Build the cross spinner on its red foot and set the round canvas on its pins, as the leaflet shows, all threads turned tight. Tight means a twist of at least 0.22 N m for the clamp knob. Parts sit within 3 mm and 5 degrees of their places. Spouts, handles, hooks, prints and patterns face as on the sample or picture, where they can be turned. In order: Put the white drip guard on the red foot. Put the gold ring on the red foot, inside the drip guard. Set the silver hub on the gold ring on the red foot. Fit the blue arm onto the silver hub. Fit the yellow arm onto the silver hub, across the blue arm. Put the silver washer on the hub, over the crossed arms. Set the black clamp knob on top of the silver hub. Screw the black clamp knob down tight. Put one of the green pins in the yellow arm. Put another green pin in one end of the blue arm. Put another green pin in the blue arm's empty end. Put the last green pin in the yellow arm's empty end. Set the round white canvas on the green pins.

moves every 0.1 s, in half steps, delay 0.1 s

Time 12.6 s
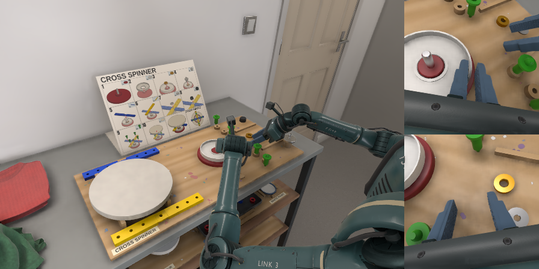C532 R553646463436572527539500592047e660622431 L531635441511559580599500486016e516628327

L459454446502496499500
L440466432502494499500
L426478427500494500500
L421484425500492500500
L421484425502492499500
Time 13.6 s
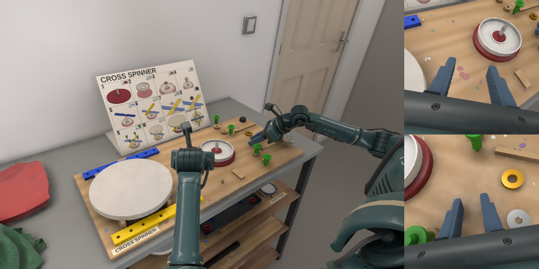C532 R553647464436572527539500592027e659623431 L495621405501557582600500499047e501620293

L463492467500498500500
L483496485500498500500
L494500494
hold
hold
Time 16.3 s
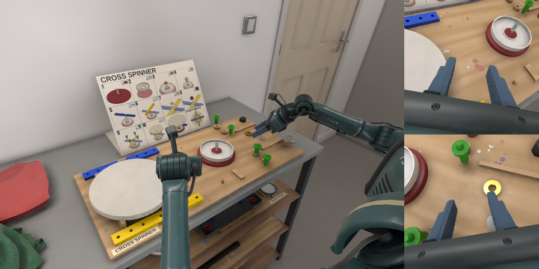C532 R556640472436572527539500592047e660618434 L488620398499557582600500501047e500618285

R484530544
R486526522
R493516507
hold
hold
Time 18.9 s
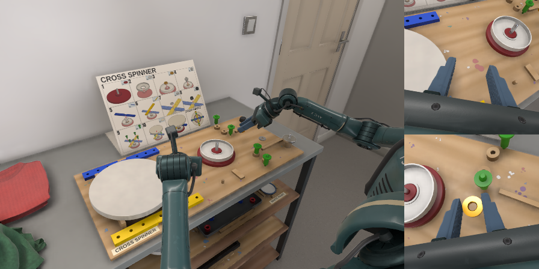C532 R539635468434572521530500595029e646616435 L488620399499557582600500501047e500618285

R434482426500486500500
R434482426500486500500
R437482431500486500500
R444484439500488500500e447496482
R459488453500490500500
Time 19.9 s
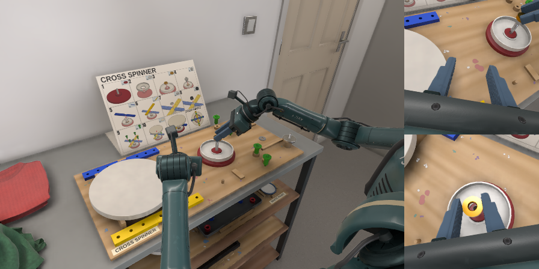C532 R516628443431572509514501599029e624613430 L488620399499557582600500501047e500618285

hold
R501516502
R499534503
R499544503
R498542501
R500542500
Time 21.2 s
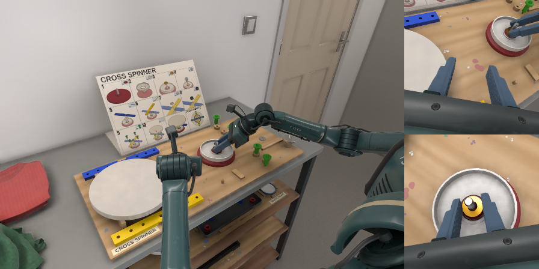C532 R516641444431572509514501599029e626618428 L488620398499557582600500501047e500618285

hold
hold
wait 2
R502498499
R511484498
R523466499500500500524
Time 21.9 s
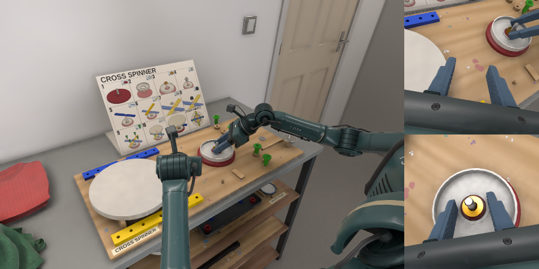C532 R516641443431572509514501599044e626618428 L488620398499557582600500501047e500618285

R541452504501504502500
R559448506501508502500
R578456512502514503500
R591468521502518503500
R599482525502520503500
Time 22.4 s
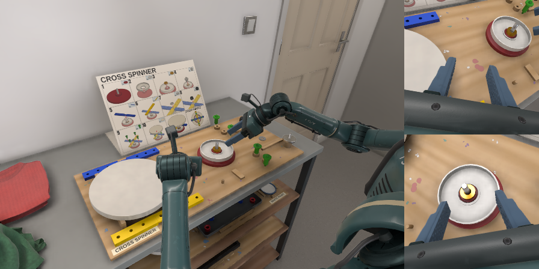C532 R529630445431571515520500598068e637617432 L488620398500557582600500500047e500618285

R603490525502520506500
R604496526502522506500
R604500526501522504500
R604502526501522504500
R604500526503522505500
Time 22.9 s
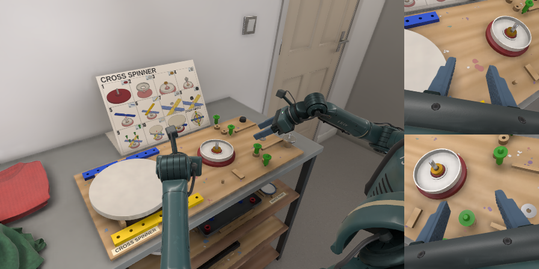C532 R557627451432567529539499592068e663619433 L488620398500557582600500500047e500618285

R604500526503522505500
R603500525502522506500
R599502525501520504500
R589504522502518503500
R559516513501512502500
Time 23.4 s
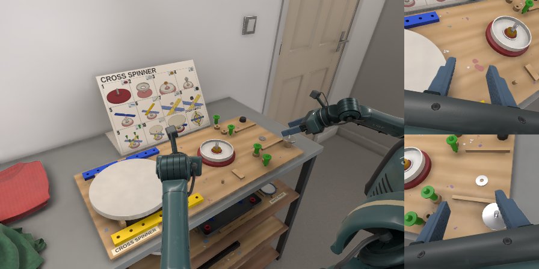C532 R585626457436563544557500582068e693610427 L488620398500557582600500500047e500618285

R528524505501506502500
R508518504
hold
R500502500
hold
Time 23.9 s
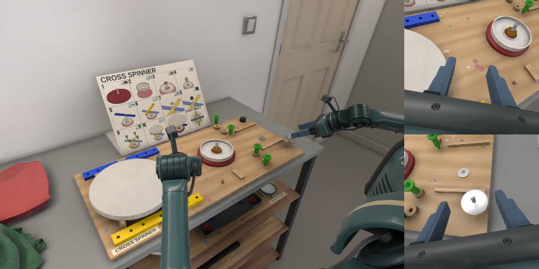C532 R593630459438561548561500579068e702604423 L488620398499557582600500501047e500618285

R500502500
R493512504
R488526511
R483538514
R482542512
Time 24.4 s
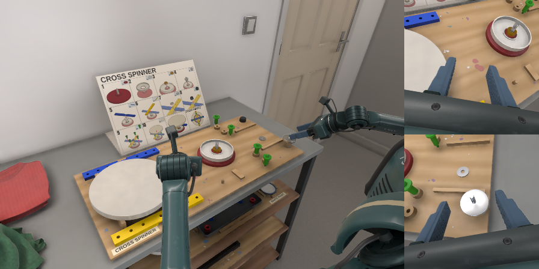C532 R592633460438561548561500579068e700607423 L488620398499557582600500501047e500618285

R483536511
R489526509
R493514504
hold
R500500500
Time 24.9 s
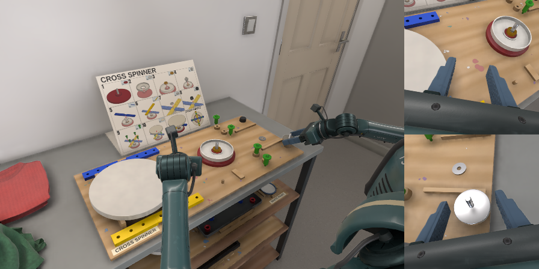C532 R588641463438561548561500579068e696614422 L488620399499557582600500501047e500618285

R501498502500500500479
hold
R500500500
hold
hold
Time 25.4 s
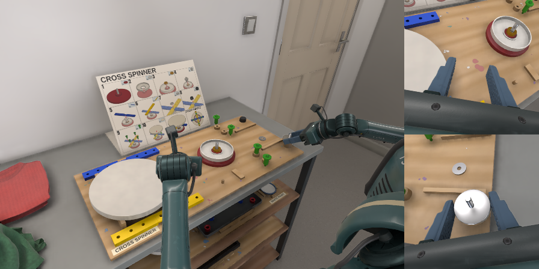C532 R588641463438561548561500579050e696614422 L488620398499557582600500501047e500618285

hold
R499482498500500500497
R496462498
R476446492500496500500
R449442486500490500500
R426450480500484500500
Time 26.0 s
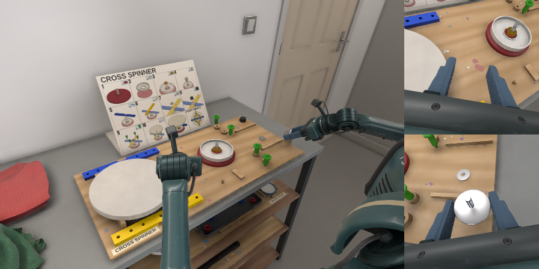C532 R586634462437561548560500580050e694613424 L488620398499557582600500501047e500618285

R412460477500482500500
R404472473500480500500
R402478472500480500500
R402486472500480500500
R402492472500478500500
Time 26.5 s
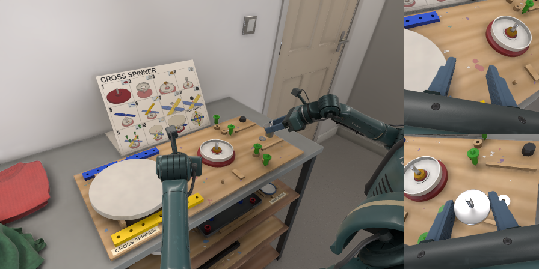C532 R563624456430562537547500589050e670619431 L488620399499557582600500501047e500618285

R402498472500478500500
R402500472501480502500
R402500472499480503500
R403498471498480501500
R409498472500480500500
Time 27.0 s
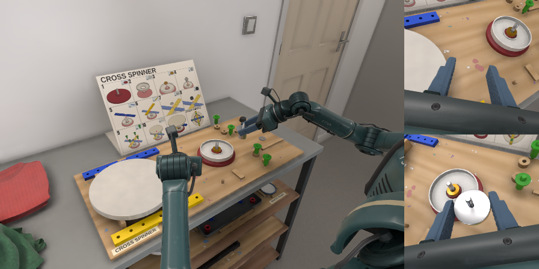C532 R536624449425562522528500596050e646620433 L488620399499557582600500501047e500618285

R417498476501482502500
R436500483501488502500
R459500489500492500500
R482500495
hold
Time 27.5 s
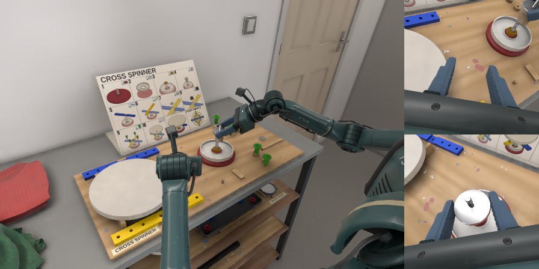C532 R516624443422562511514500599050e629616430 L488620398499557582600500501047e500618285

hold
hold
hold
R501500502
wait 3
R498512501
R497526502
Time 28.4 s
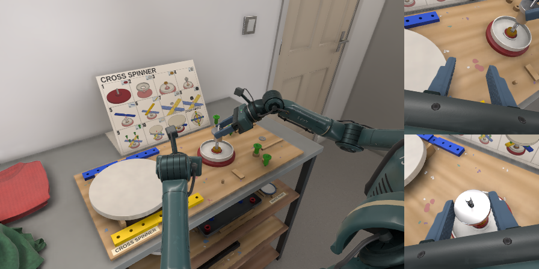C532 R516624443422562511514500599050e628616430 L488620398499557582600500501047e500618285

R498534501
R500534500
R501532502
R501526502
R500516500
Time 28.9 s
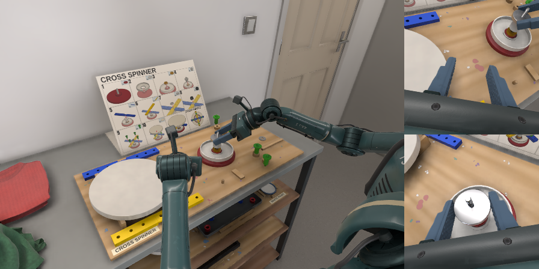C532 R515632444422562511514500599050e629619429 L488620398499557582600500501047e500618285

hold
hold
R500500500500500500516 L500482500
L500462500
L498442501
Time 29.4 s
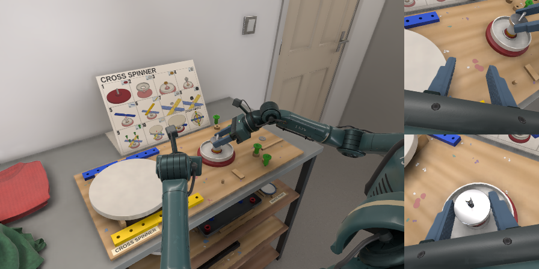C532 R515634444422562511514500599053e630620428 L488619398500557582600500500047e499617285

R502498499 L498432501
R507486500 L500440500
R513472498 L500458500
R518456498 L501478502
R521446498
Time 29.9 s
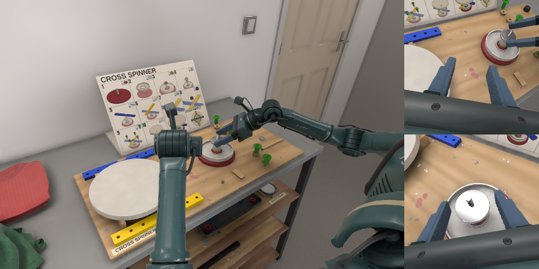C532 R517631444422562511514500599066e631619429 L488604398499557582600500501047e496612290

R516438499
R509438499
R504452499
R502468499
R499482498
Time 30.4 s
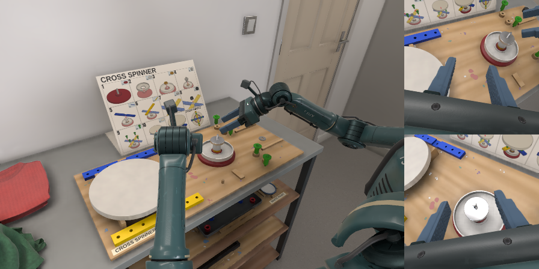C532 R520616443422562511514500599066e631613433 L488603399500557582600500500047e496612290

hold
R500500500
hold
B500500501
B503501508
B509504522
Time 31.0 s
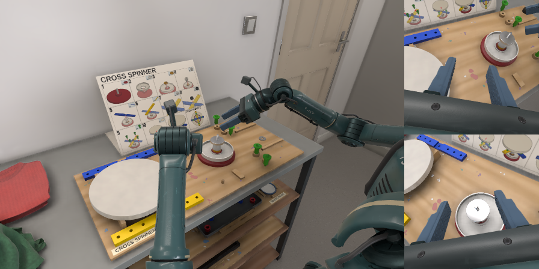C532 R520613443422562511514500599066e630612433 L488603398499557582600500501047e496612290

B516508538
B522511551
B526514561
B528515568
B529516571
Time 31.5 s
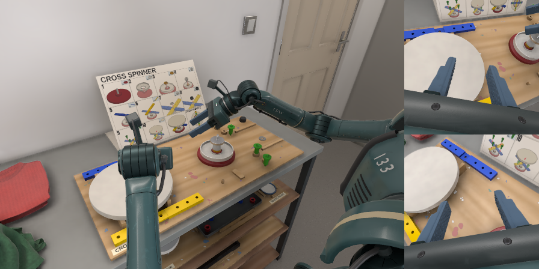C532 R489614428421562497496500600066e604612438 L465603379485557581598500518047e493612276

B528516571
B526515565
B523512556
B518509545
B512506531
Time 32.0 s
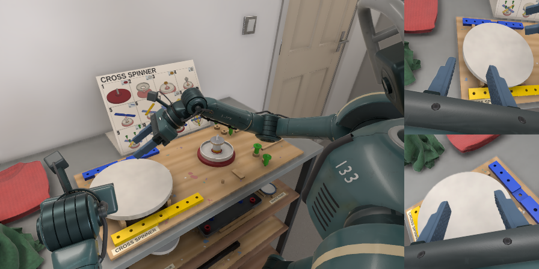C532 R452614399424562479473500596066e560612435 L441603346466557575591500541047e492612251

B506503515
hold
hold
hold
hold
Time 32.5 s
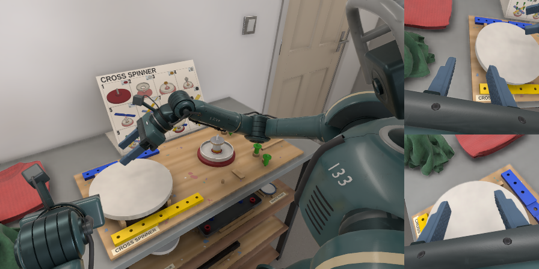C532 R447613394425562475469500595066e550612434 L438603340463557573589500545047e493612246

hold
hold
R501508516500496500481
R503518537498492501500
R502528561499488503500
R504536574499484503500
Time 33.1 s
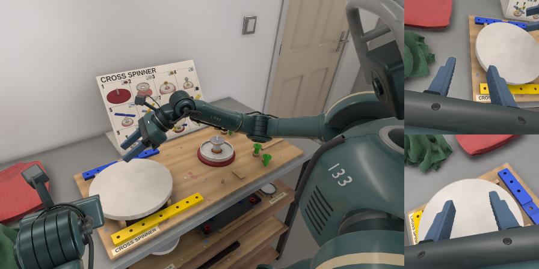C532 R447616399426561472465500594048e552612435 L438603340463557573589500545047e493612246

R505540586499482503500
R505542590498482504500
R505542590498482504500
R505542590499482503500
R505540586499482503500
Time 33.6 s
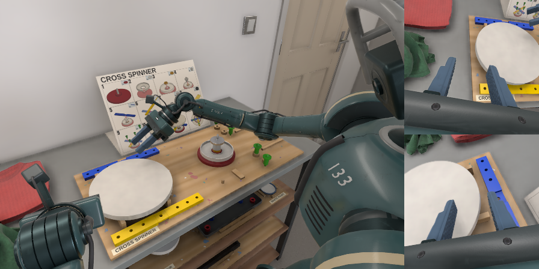C532 R449627422430559459450501587047e560614441 L438603339463557573589500545047e493612246

R505536579499484503500
R504528560499486503500
R502518539501492502500
R501510519501496502500
hold
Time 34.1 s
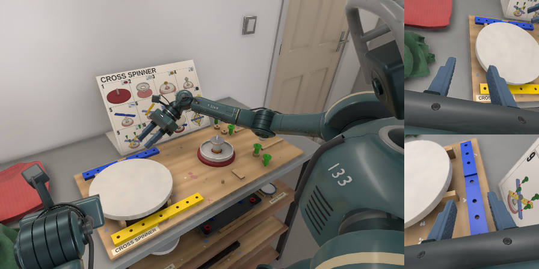C532 R450635438434557451440500580047e557611441 L438603339463557573589500545047e493612246

hold
hold
hold
R495516496
R491532489502502499500
R487544485
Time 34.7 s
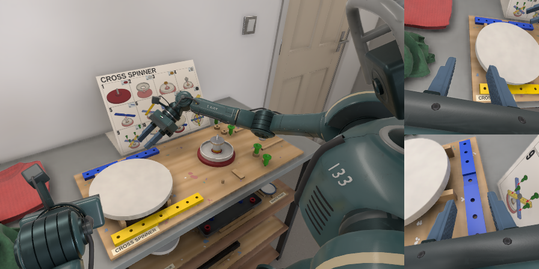C532 R450637438434557451440500580047e556611440 L438603339463557573589500545047e493612246

R484546484500502500500
R486542486
R488530489
R494514494
R499504498
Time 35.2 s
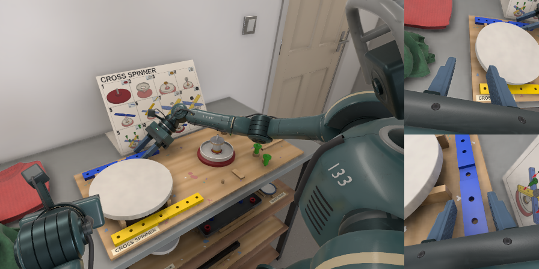C532 R446647434434557452441500581047e553613436 L438603339463557573589500545047e493612246

hold
R501500502500500500460
R500500500500500500460
R500500500500500500460
R500500500500500500466
hold
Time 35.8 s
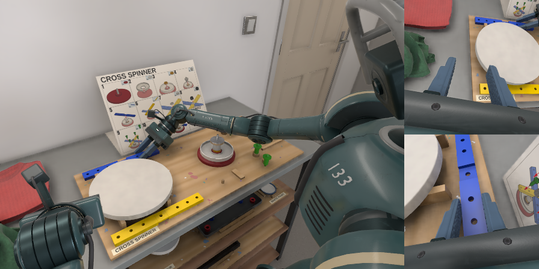C532 R446647434434557452441500581030e553614436 L438603340463557573589500545047e493612246

hold
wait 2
R500480500
R500458500
R500430500
R503414501
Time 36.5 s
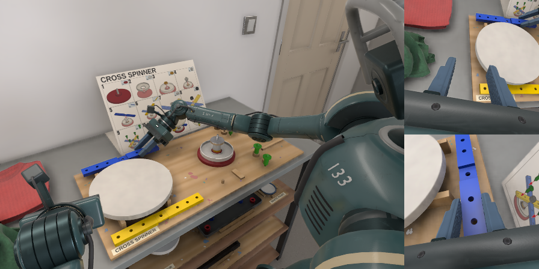C532 R446642435434558452441500581030e553612437 L438603340463557573589500545047e493612246

R511402502e507476522
R527408504
R557436513
R584468521
R598490523
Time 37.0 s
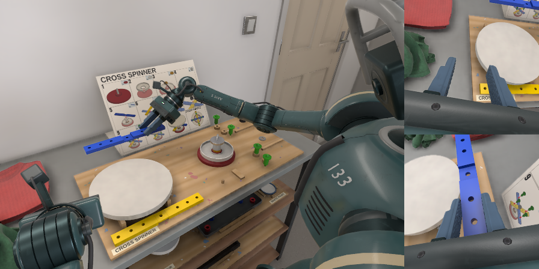C532 R455621436434558452441500581030e559608444 L438603339463557573589500545047e493612246

R602498523
R602502523500498500500
R602502523
R602502523
R603502525
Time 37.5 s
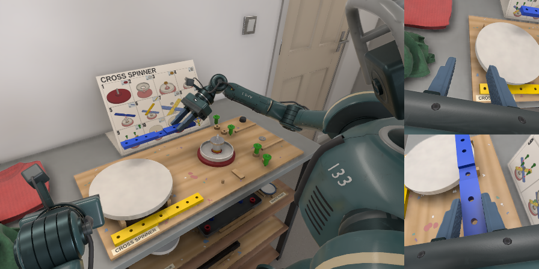C532 R482620442434558452441499581030e585611454 L438603340463557573589500545047e493612246

R602502526498498501500e602486511
R602502526
R600502524
R597502522500498500500e602434504
R582502517
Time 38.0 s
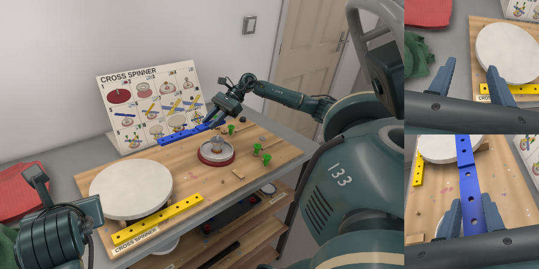C532 R510620448434557451440500580030e614605457 L438603340463557573589500545047e493612246

R563500515500498500500e561468490
R556500515e542520479
R551500514e529542475
R542502513
R526502509
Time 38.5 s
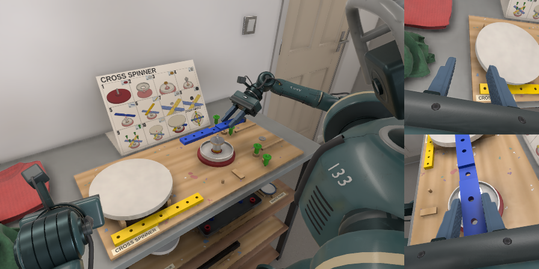C532 R526620452435557451439500580030e630601453 L438603339463557573589500545047e493612246

hold
R501500502
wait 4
R502500499
hold
hold
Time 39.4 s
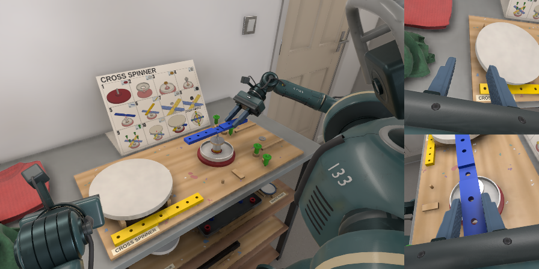C532 R528620452435557451440500580030e632603451 L438603340463557573589500545047e493612246

hold
R501512497
R502524496500502500500
R503530498
R500530500
R500530500
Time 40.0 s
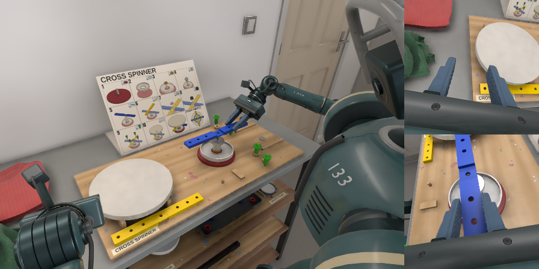C532 R529624452434558451440500580030e633606450 L438603340463557573589500545047e493612246

R500524500
R500514500
hold
hold
hold
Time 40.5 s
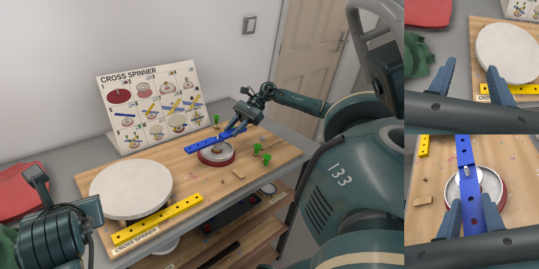C532 R529629452434558451440500580030e633608449 L438603340463557573589500545047e493611246

hold
R500500500500500500515
hold
hold
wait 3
R501498502
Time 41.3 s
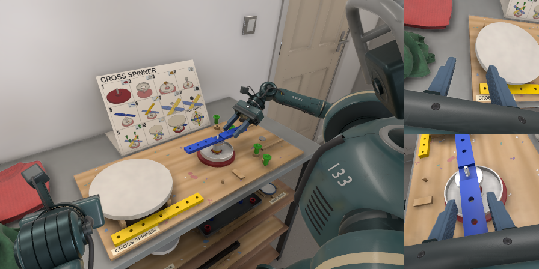C532 R529629452434558451440500580045e633608449 L438603339463557573589500545047e493612246

R508484504
R514466510
R518444512
R518428512
R512418507
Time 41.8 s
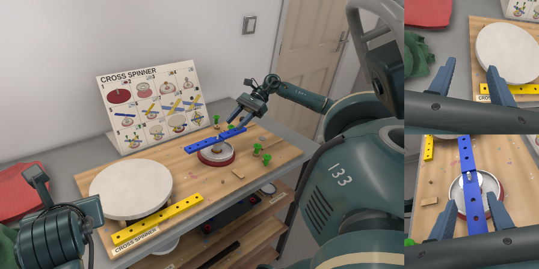C532 R532620454434558451440500580045e634606449 L438603340463557573589500545047e493612246

R504418502
R500434500
R500456500
R500478500
hold
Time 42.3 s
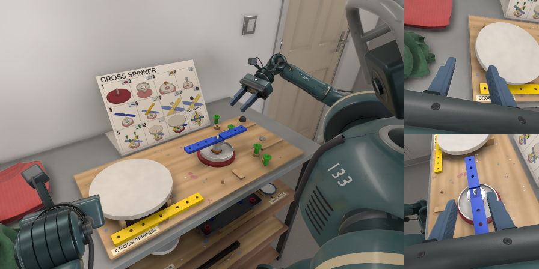C532 R532603455434558451440500580045e632600453 L438603339463557573589500545047e493612246

hold
hold
B499499496
B497497486
B495494472
B493491458
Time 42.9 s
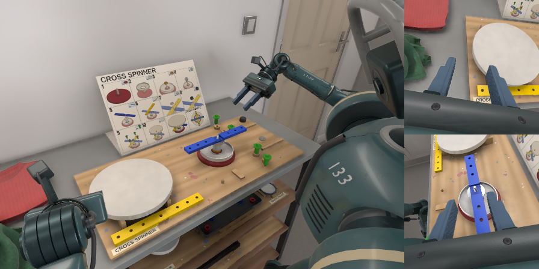C532 R537603457433558453443500582045e635599452 L439603344465557574591500542047e492611248

B490488445
B488486436
B487485430
B487485427
B487485428
